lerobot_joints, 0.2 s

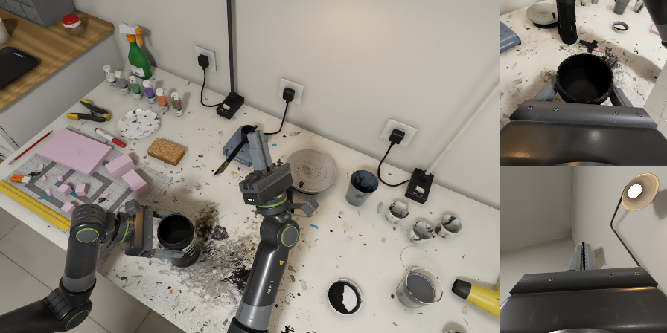R joints 64 12 58 -32 37 -74, 765 -109 403, 40 52 75, 92 -22 -34, 5. L joints 43 -3 109 33 -100 -18, 601 15 119, 50 -65 -57, -79 -62 0, 89. Torso joints 505. Camera 398 -298 893, 50 28 -82, 50 -87 1
{"right_j1.pos": 64.0, "right_j2.pos": 12.5, "right_j3.pos": 57.5, "right_j4.pos": -31.6, "right_j5.pos": 37.4, "right_j6.pos": -73.6, "right_grip.pos": 5, "left_j1.pos": 42.8, "left_j2.pos": -3.3, "left_j3.pos": 108.8, "left_j4.pos": 33.2, "left_j5.pos": -99.8, "left_j6.pos": -18.4, "left_grip.pos": 81, "t1.pos": 505.3}

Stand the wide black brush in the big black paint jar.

{"right_j1.pos": 64.4, "right_j2.pos": 11.5, "right_j3.pos": 56.4, "right_j4.pos": -33.4, "right_j5.pos": 47.0, "right_j6.pos": -71.0, "right_grip.pos": 0, "left_j1.pos": 42.9, "left_j2.pos": -3.3, "left_j3.pos": 108.7, "left_j4.pos": 33.1, "left_j5.pos": -99.9, "left_j6.pos": -18.3, "left_grip.pos": 71, "t1.pos": 505.3}
